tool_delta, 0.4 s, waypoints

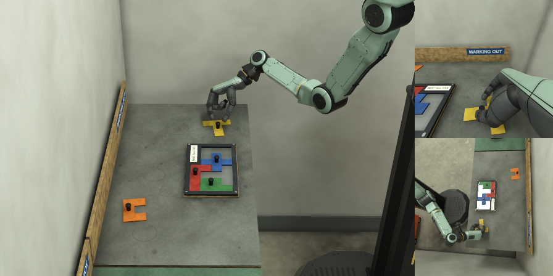R 42 1291 2018, -16 81 -56, -96 0 28, 15, tips 19 32 148, 20 81 150, 8 52 89, -13 48 80. Camera 1344, 0 57 82, 100 0 0

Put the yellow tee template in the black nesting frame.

R491501513500500500499t500500501i499500500m500500500r500500500
